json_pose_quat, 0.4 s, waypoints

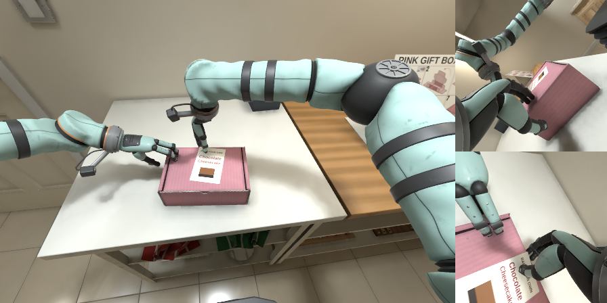R 533 -2 945, -40 -10 -91, 89 22 -41, 21, tips 12 24 104, 18 60 106, 4 55 105. L 507 103 931, 8 -46 -88, 9 89 -45, 45, tips 13 -11 104, 18 -69 105, 3 -69 105. Base. Head -8 38. Camera 169 -10 1323, 66 -11 -74, -14 -99 3
{"right": {"position": [0.533, -0.002, 0.945], "rotation": [0.127, -0.602, -0.771, 0.166], "gripper": 0.021, "thumb": [0.012, 0.024, 0.104], "index": [0.018, 0.060, 0.106], "middle": [0.004, 0.055, 0.105]}, "left": {"position": [0.507, 0.103, 0.931], "rotation": [0.050, 0.036, 0.970, -0.235], "gripper": 0.045, "thumb": [0.013, -0.011, 0.104], "index": [0.018, -0.069, 0.105], "middle": [0.003, -0.069, 0.105]}, "base": [0.000, 0.000, 0.000], "head": [-0.140, 0.657]}

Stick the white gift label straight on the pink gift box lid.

{"right": {"position": [0.533, -0.001, 0.949], "rotation": [0.129, -0.601, -0.771, 0.166], "gripper": 0.006, "index": [0.017, 0.050, 0.104]}, "left": {"position": [0.507, 0.102, 0.920], "rotation": [0.048, 0.036, 0.974, -0.220], "gripper": 0.030, "index": [0.017, -0.064, 0.106], "middle": [0.004, -0.063, 0.106]}}
